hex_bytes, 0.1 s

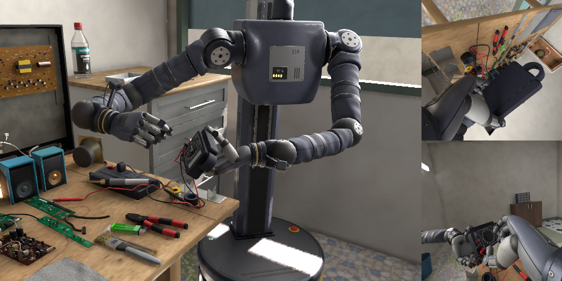R -95 277 838, 85 52 11, 39 -47 -79, 19, tips 17 26 106, 16 76 108, 6 43 74, -10 40 66, -21 39 60. L -25 296 848, -80 -60 -6, 59 -80 11, 77, tips 16 -2 126, 21 -95 126, 4 -93 125, -13 -91 121, -27 -91 109. Camera 1170, 1 32 95, 100 -2 0

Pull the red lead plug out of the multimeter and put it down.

8027DA8227FA8098B5CEA8008008008028157FB800800800800800800800800800800800800800800800595800800800800800800800800800800800800800800800
